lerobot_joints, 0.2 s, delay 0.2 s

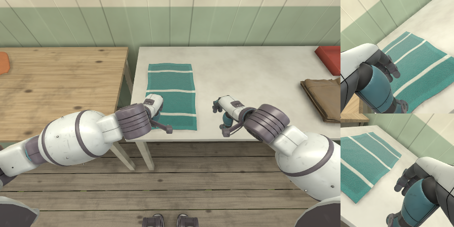R joints 9 51 -21 140 17 -71 42, 473 -213 127, 13 2 -99, 98 16 13, 56, tips 21 20 153, 30 96 155, 6 96 155. L joints 44 44 -65 137 6 -86 66, 485 58 124, 13 -2 -99, -98 15 -13, 56, tips 21 -20 153, 30 -96 155, 6 -97 155. Torso joints 542. Base. Head 0 58. Camera 133 0 706, 53 0 -85, 0 -100 0
{"right_j1.pos": 8.6, "right_j2.pos": 50.8, "right_j3.pos": -21.3, "right_j4.pos": 140.2, "right_j5.pos": 16.7, "right_j6.pos": -70.9, "right_j7.pos": 42.1, "right_grip.pos": 47, "right_thumb_x.pos": 21.3, "right_thumb_y.pos": 19.9, "right_thumb_z.pos": 153.2, "right_index_x.pos": 29.8, "right_index_y.pos": 96.0, "right_index_z.pos": 154.7, "right_middle_x.pos": 5.7, "right_middle_y.pos": 96.5, "right_middle_z.pos": 154.6, "left_j1.pos": 44.0, "left_j2.pos": 44.0, "left_j3.pos": -64.8, "left_j4.pos": 136.9, "left_j5.pos": 6.4, "left_j6.pos": -85.9, "left_j7.pos": 65.9, "left_grip.pos": 47, "left_thumb_x.pos": 21.2, "left_thumb_y.pos": -19.9, "left_thumb_z.pos": 153.5, "left_index_x.pos": 30.0, "left_index_y.pos": -96.3, "left_index_z.pos": 154.8, "left_middle_x.pos": 5.7, "left_middle_y.pos": -96.6, "left_middle_z.pos": 154.5, "t1.pos": 542.4, "forward.pos": 0.0, "left.pos": 0.0, "turn_left.pos": 0.0, "pan.pos": 0.0, "tilt.pos": 58.0}

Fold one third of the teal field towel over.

{"right_j1.pos": 16.1, "right_j2.pos": 40.4, "right_j3.pos": -30.2, "right_j4.pos": 135.9, "right_j5.pos": 12.1, "right_j6.pos": -79.7, "right_j7.pos": 40.6, "right_grip.pos": 47, "right_thumb_x.pos": 21.3, "right_thumb_y.pos": 20.0, "right_thumb_z.pos": 153.2, "right_index_x.pos": 29.9, "right_index_y.pos": 95.8, "right_index_z.pos": 154.6, "right_middle_x.pos": 5.7, "right_middle_y.pos": 96.9, "right_middle_z.pos": 154.6, "left_j1.pos": 42.8, "left_j2.pos": 47.7, "left_j3.pos": -63.3, "left_j4.pos": 134.2, "left_j5.pos": 11.3, "left_j6.pos": -81.6, "left_j7.pos": 65.3, "left_grip.pos": 47, "left_thumb_x.pos": 21.1, "left_thumb_y.pos": -20.1, "left_thumb_z.pos": 153.5, "left_index_x.pos": 30.0, "left_index_y.pos": -96.5, "left_index_z.pos": 154.8, "left_middle_x.pos": 5.7, "left_middle_y.pos": -96.5, "left_middle_z.pos": 154.5, "t1.pos": 542.1, "forward.pos": -0.1, "left.pos": 0.1, "turn_left.pos": 0.0, "pan.pos": 0.1, "tilt.pos": 58.0}
